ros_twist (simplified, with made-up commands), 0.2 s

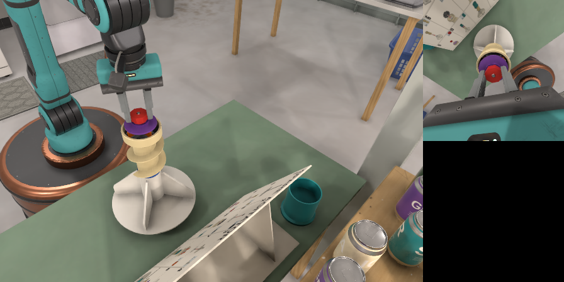R 703 -146 329, 0 0 -100, -66 -75 0, 33. Base. Camera 1092 -474 724, -39 61 -69, 84 55 2

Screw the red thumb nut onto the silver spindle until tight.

twist: {linear: {x: 0.003, y: -0.003, z: -0.001}, angular: {x: 0.00, y: 0.01, z: -0.51}}
gripper: {position: 0.030}
cmd_vel: {linear: {x: 0.000, y: 0.000}, angular: {z: 0.00}}
